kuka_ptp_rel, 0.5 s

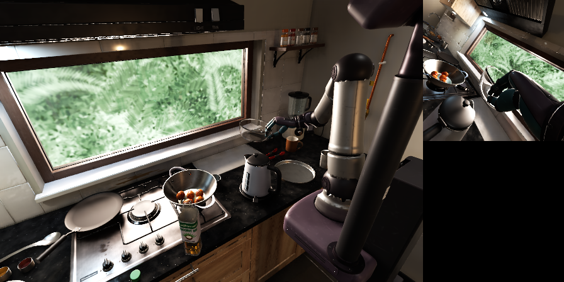R joints 30 16 -12 119 83 78 -133, 465 -68 334, 43 41 -80, 58 55 60, 0, tips 17 41 124, 21 57 125, 6 50 125, -11 49 118, -26 51 108. Torso joints 786. Base. Camera -193 620 790, 78 -43 -46, -51 -86 -5

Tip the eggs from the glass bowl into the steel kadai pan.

PTP_REL {A1 8.89, A2 5.43, A3 -5.62, A4 -6.47, A5 1.69, A6 2.22, A7 1.70}
